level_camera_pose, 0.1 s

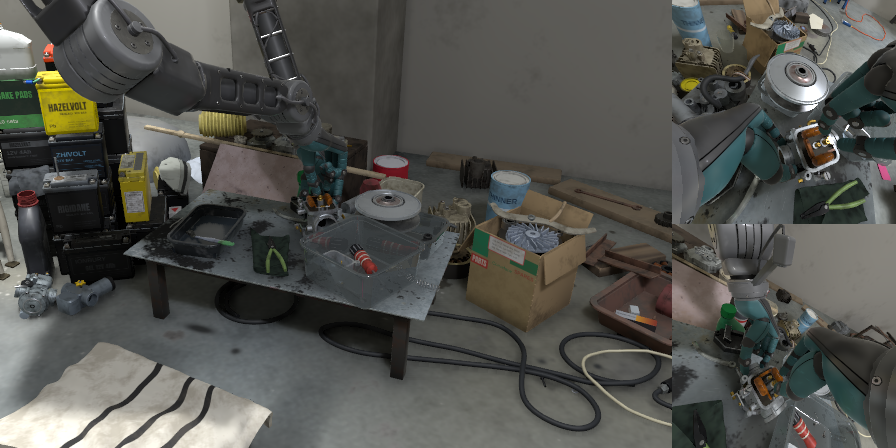R -19 514 1144, 1 100 0, 68 -1 74, 4, tips 15 34 125, 15 61 126, 6 44 75, -10 40 66. L -30 581 1191, -25 66 -71, -88 -46 -11, 17, tips 16 -24 124, 15 -69 125, 7 -43 69, -10 -41 61. Base. Camera 639, 1 46 89, 100 -2 0
R495628536501600500568499574004t500500500i500500500m500500500r500500500 L492645548475566429412454489017t500500500i500500500m500500500r500500500 B500500500

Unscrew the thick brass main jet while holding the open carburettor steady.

R495628536501600500577499564004i500499500 L492645548475566429412454489003t499497499i500503499
